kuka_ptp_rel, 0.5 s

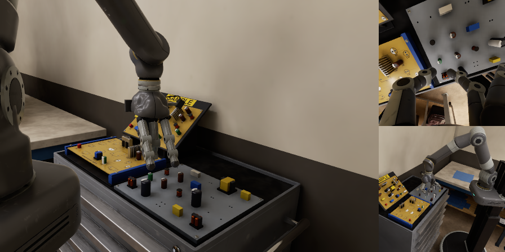R joints -28 33 -37 112 10 53 105, 545 -26 84, -5 -3 -100, -78 -63 6, 23, tips 0 -25 176, 30 125 157, 0 22 178, -30 124 157. Torso joints 899. Base. Camera -177 -329 378, 93 25 -26, 27 -96 5

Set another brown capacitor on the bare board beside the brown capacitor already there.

PTP_REL {A1 3.71, A2 3.48, A3 -3.30, A4 2.47, A5 8.01, A6 -2.10, A7 9.07}
GRIP(24.0)
